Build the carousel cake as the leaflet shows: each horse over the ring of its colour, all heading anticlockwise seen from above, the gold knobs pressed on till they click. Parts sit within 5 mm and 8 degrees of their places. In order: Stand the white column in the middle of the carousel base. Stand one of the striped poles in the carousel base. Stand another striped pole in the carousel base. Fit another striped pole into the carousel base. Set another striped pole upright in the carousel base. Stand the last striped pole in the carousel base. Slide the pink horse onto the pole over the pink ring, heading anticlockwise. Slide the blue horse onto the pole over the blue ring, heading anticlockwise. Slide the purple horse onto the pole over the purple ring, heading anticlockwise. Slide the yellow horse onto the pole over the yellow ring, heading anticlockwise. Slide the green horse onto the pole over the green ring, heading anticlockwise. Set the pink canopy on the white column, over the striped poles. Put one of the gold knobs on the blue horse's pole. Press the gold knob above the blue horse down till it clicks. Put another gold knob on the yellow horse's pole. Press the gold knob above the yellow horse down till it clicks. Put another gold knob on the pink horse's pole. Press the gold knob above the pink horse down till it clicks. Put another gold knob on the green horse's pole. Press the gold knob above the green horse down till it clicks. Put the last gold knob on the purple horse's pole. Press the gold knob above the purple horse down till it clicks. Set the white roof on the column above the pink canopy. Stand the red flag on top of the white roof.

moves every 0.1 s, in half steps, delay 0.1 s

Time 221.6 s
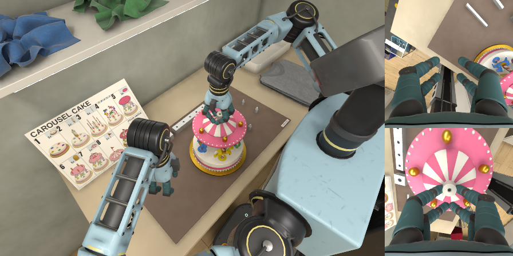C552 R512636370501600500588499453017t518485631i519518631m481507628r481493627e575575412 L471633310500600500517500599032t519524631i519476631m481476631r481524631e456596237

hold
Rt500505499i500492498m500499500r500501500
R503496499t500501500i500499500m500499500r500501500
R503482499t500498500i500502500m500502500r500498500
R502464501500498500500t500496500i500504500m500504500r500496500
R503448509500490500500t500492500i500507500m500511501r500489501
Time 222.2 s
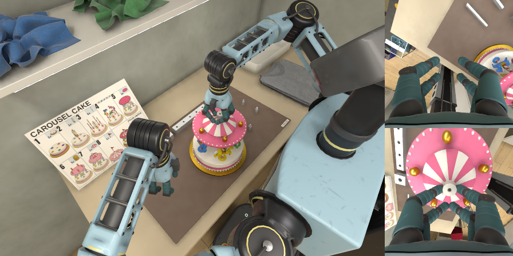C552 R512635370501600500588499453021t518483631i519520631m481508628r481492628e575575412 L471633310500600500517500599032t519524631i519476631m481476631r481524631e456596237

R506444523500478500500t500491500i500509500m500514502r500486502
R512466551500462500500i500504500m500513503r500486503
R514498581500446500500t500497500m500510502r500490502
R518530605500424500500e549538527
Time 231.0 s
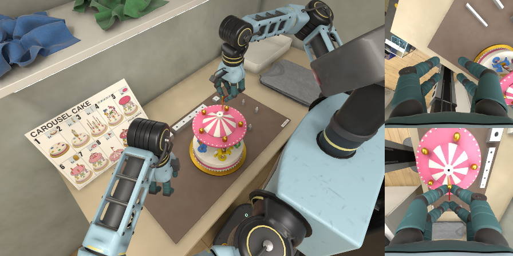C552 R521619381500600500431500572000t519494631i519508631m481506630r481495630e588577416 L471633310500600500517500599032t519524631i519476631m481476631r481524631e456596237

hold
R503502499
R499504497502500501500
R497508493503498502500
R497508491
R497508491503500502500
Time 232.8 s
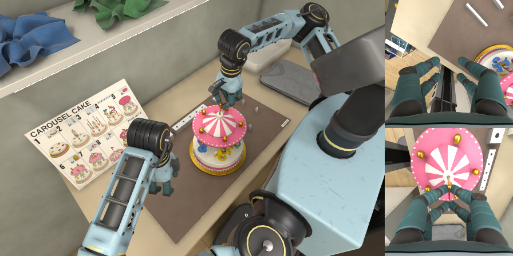C552 R520626379498600503430496571000t519494631i519507631m481506630r481495630e586579417 L471633310500600500517500599032t519524631i519476631m481476631r481524631e456596237

hold
Rt500507497i500489495m500492496r500508496
Rt500502499i500496498m500497499r500503499
Rt500499500i500501500m500501500r500499500
Rt500497500i500503500m500503500r500497500
Rt500495500i500505500m500505500r500495500
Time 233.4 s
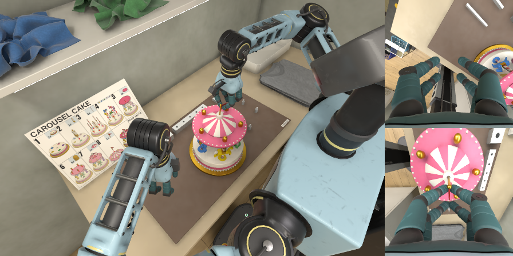C552 R520626379498600503430496571000t519493632i519509632m481507630r481493631e586579417 L471633310500600500517500599032t519524631i519476631m481476631r481524631e456596237

Rt500482499i500516499m500515500r500485500
Rt500485500i500514500
Rt500490500i500510500
Rm500505500r500494500
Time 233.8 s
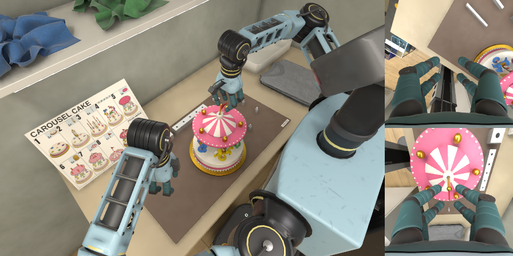C552 R520626379498600503430496571028t519478631i519521631m481520631r481481631e586579417 L471633310500600500517500599032t519524631i519476631m481476631r481524631e456596237

hold
R503496499
R503482499
R503466499
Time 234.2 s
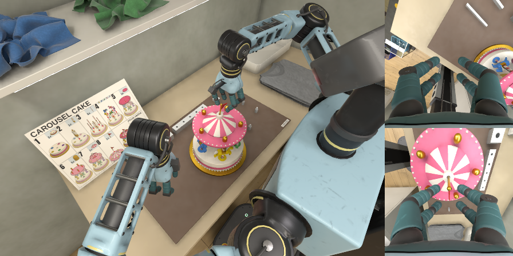C552 R520626379498600503430496571030t519477631i519523631m481522631r481477631e586579417 L471633310500600500517500599032t519524631i519476631m481476631r481524631e456596237

R501454498498500499500
R501450498497500498500e497478491
R501458498495500497500
R503472499
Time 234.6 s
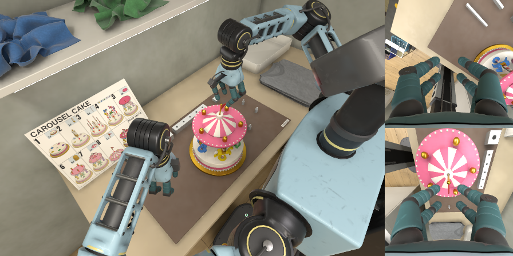C552 R520618379499600502430498571030t519477631i519523631m481522631r481477631e586576416 L471633310500600500517500599032t519524631i519476631m481476631r481524631e456596237

R503486499497500498500
hold
hold
hold
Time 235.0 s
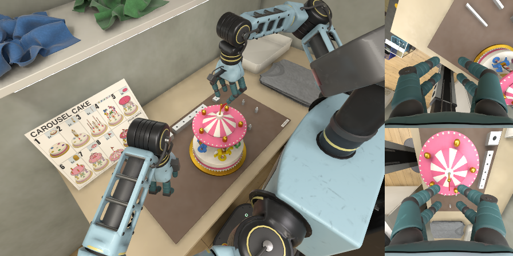C552 R520616379500600500430500571030t519477631i519523631m481522631r481477631e586575415 L471633310500600500517500599032t519524631i519476631m481476631r481524631e456596237

R512504515500502500500t500489500i500512500m500512501r500488501
R522508536500506500500t500480500i500520500m500521501r500480501
R540518567500514500500m500519500r500481500
R556524591502520501500
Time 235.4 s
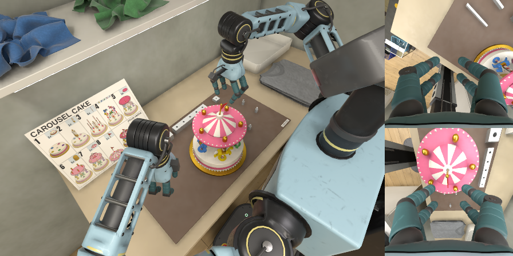C552 R521617382500600500431500573055t519464632i519535632m481535632r481465632e588576416 L470633310500600500517500599032t519524631i519476631m481476631r481524631e456596237

R567530610502528501500
R573532619501534498500e598540506
R576534623501538498500e597538498
R576534623501540498500
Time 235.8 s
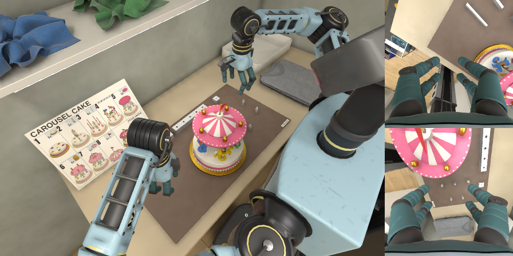C552 R533622402500600499445500584069t519457631i519543631m481543631r481457631e603583418 L471633310500600500517500599032t519524631i519476631m481476631r481524631e456596237

R574534624503538499500
R574534622501536498500
R570532617503532499500
R565530606503526499500
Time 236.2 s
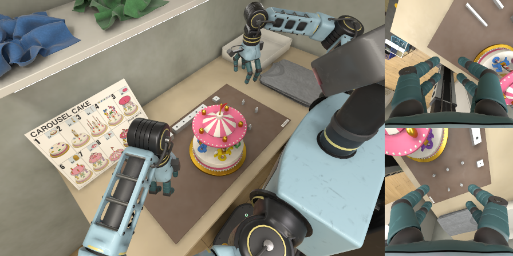C552 R547629426500600499468501595070t519457631i519543631m481543631r481457631e621591416 L471633310500600500517500599032t519524631i519476631m481476631r481524631e456596237

R551524583503516499500
R536516559501508498500
R520508535
R511504519
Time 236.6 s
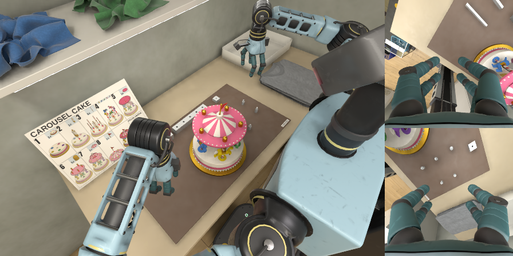C552 R553632438500600499475501597070t519457631i519543631m481543631r481457631e624594415 L471633310500600500517500599032t519524631i519476631m481476631r481524631e456596237

hold
hold
hold
hold
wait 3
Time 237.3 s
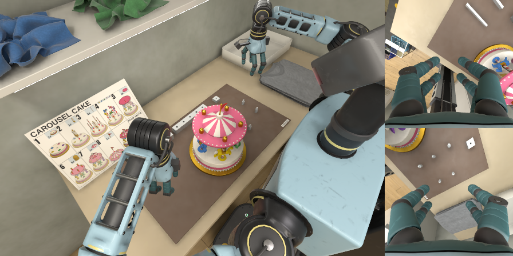C552 R554633440500600500475500597070t519457631i519543631m481543631r481457631e625594415 L471633310500600500517500599032t519524631i519476631m481476631r481524631e456596237

R500498496
hold
hold
hold
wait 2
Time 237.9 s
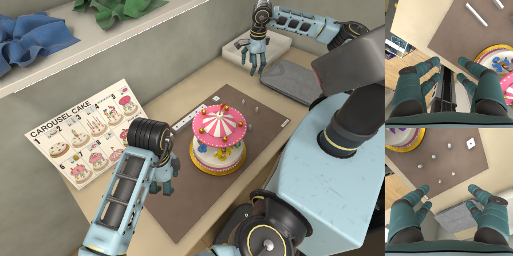C552 R554633439500600500475500597070t519457631i519543631m481543631r481457631e625594415 L471633310500600500517500599032t519524631i519476631m481476631r481524631e456596237

hold
hold
hold
hold
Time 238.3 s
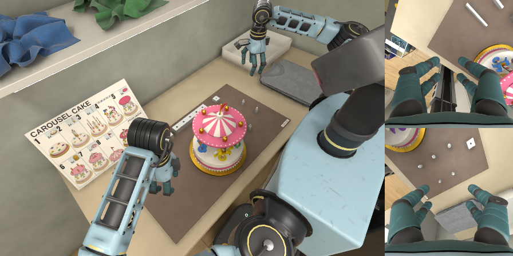C552 R554633440500600500475500597070t519457631i519543631m481543631r481457631e625594415 L471633310500600500517500599032t519524631i519476631m481476631r481524631e456596237

done
